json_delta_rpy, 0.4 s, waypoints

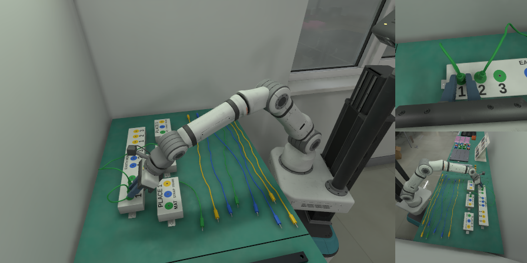R 737 405 868, 63 19 -75, 28 -96 0, 17. Base. Camera 471 822 1424, 9 -81 -59, -99 -10 -1

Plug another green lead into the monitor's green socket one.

{"arm": {"position": {"x": 0.2, "y": 0.3, "z": 0.4}, "grip": 0.00}}
